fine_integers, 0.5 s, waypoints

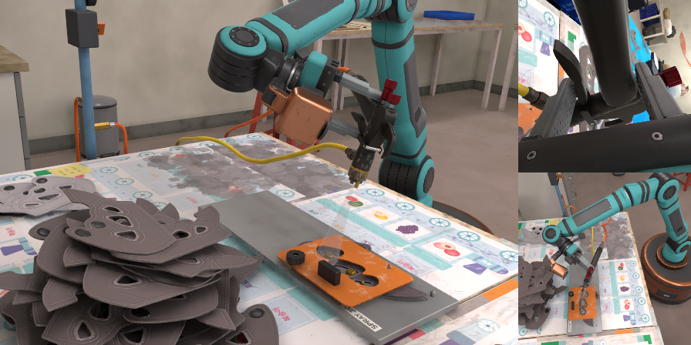R 802 152 248, -39 86 -33, -2 35 94, 60. Base. Camera 1594 471 464, -78 -51 -36, -56 83 4
80234,15245,24839,3386,-23084,-15934,5967,0,0,0

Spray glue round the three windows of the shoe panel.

81290,16999,24908,3349,-23056,-15982,4986,12,-19,0
